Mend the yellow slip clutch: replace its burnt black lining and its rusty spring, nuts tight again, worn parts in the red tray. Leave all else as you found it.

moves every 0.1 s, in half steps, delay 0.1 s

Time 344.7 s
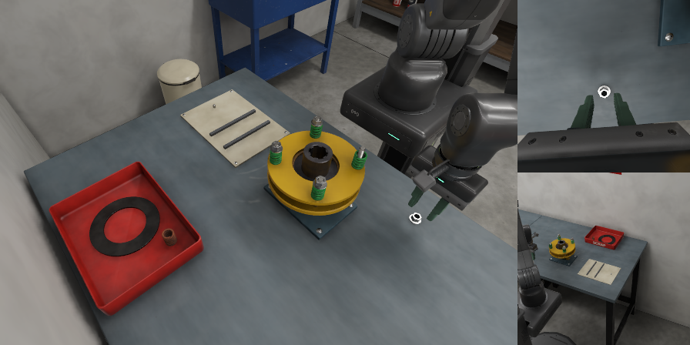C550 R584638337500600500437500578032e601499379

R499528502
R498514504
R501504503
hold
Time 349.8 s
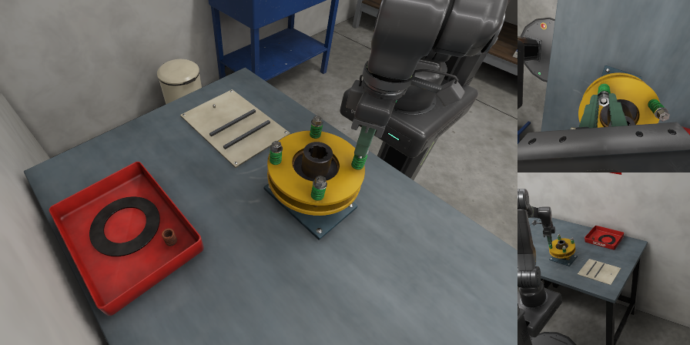C550 R549606350500600500436500423016e592488407

R500502500500618500500
R500502500500618500500
R500502500500618500500
R500502500500618500500
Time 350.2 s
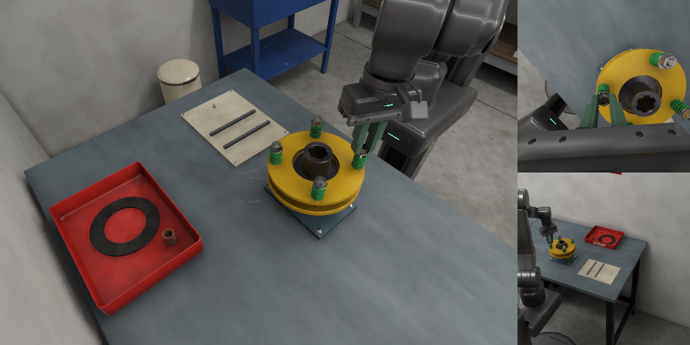C550 R549606350500600500401500488016e591488407

R500502500500618500500
R500502500500618500500
R500502500500618500500
R500502500500620500500
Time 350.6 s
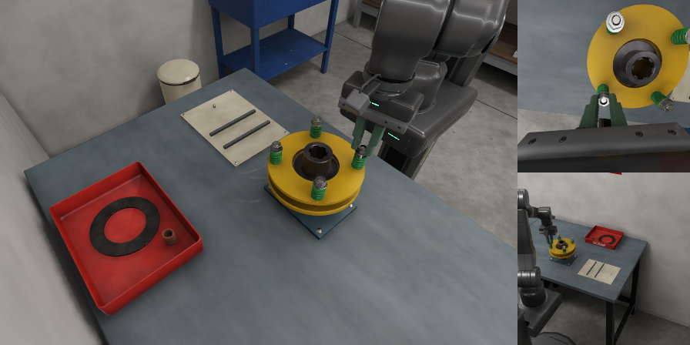C550 R549606350500600500435500576016e591488407

R500502500500620500500
R500502500500618500500
R500502500500618500500
R500502500500618500500
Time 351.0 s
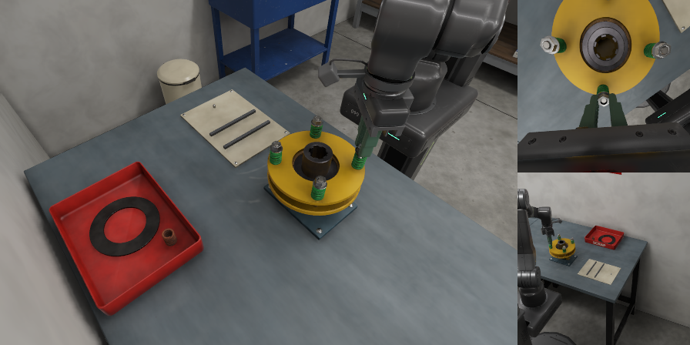C550 R549606349500600500506500600016e591488407

R499502502500618500500
R499500502500618500500
R499500502500618500500
R499500502500610500510
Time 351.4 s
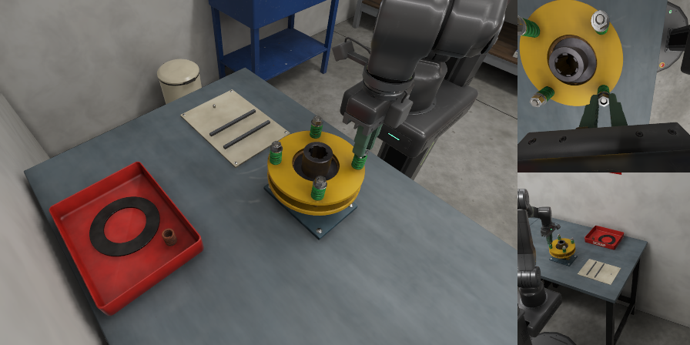C550 R549606349500600500586500551016e591488407

R499500502500568500509
R501500503500526500500
hold
hold
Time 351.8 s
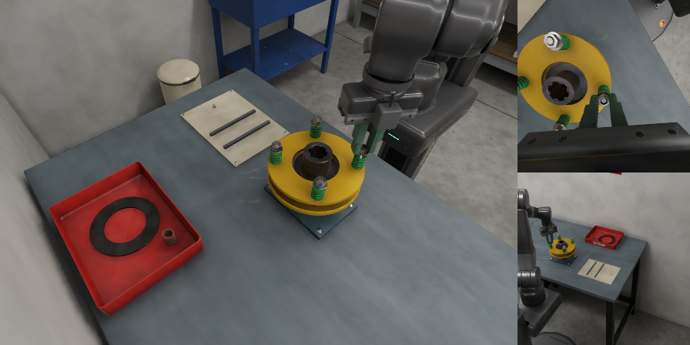C550 R549606349500600500599500511025e591488407

hold
R500498500500490500500
R500498500500450500500
R499500502500408500500
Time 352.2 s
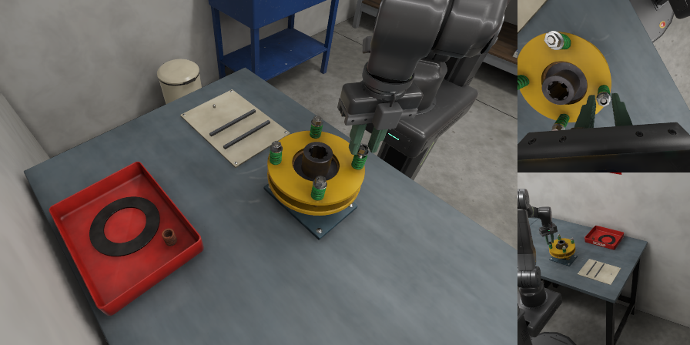C550 R549606349500600500597500526025e591488407

R501500503500388500500
R501500503500384500500
R499498502500384500500
R499498502500384500500
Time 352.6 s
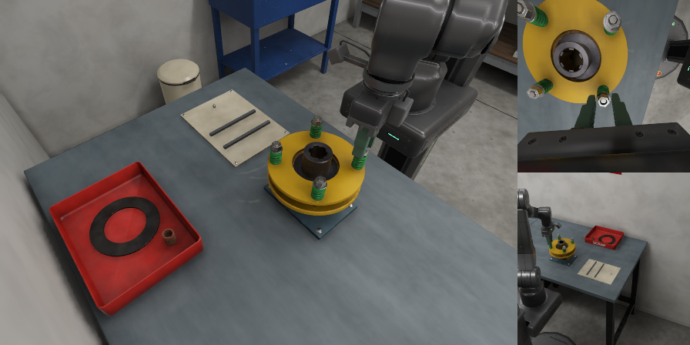C550 R549606350500600500544500590025e591488406

R500500500500382500500
R502500501500382500500
R501500503500384500500
R501498503500384500500
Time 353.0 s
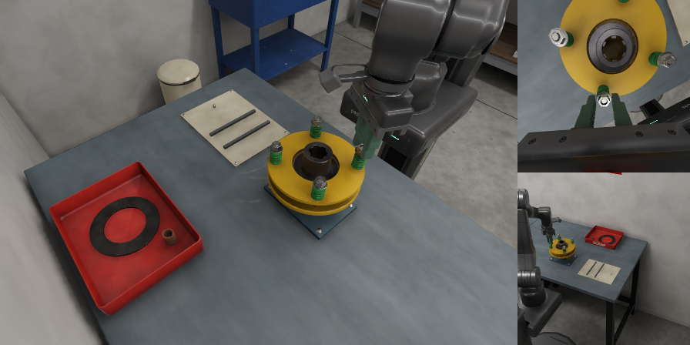C550 R549606349500600500460500591025e591488407

R499498502500384500500
R500500500500382500500
R500500500500382500500
R501500503500384500500
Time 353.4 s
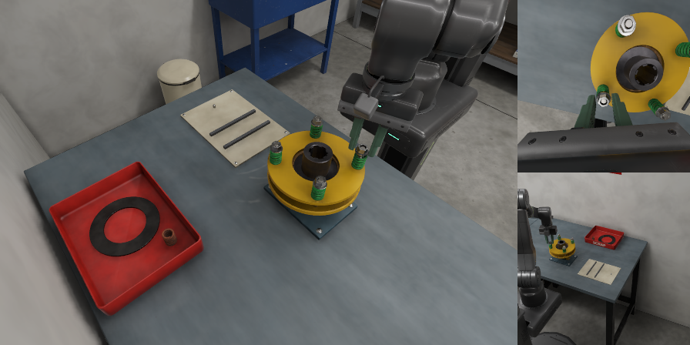C550 R549606349500600500404500527025e591488407

R501498503500384500500
R499498502500384500500
R500500500500384500500
R502500501500382500500
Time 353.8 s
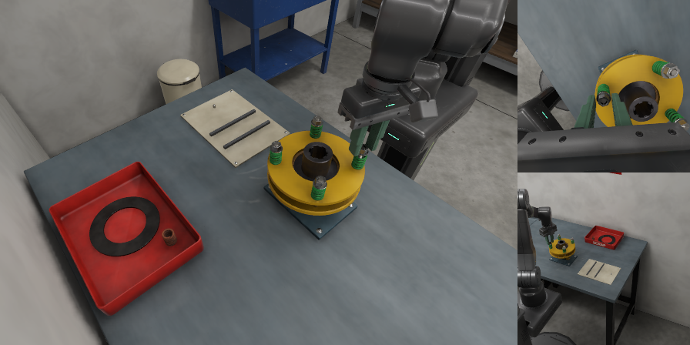C550 R549606349500600500411500454025e591488407

R501498503500382500500
R499498502500384500500
R499500502500384500500
R500500500500384500500
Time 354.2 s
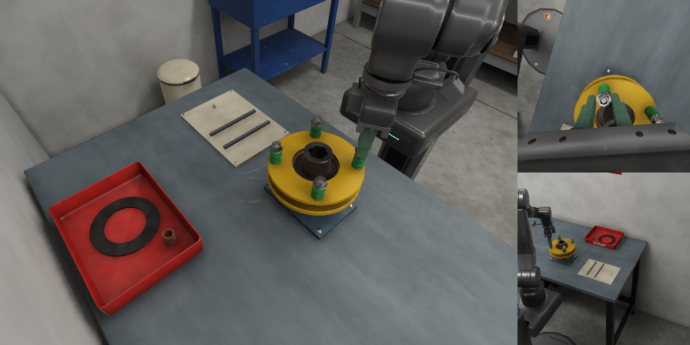C550 R549606349500600500489500401025e591488407

R502500501500384500500
R501498503500390500483
R501498503498430499500
hold
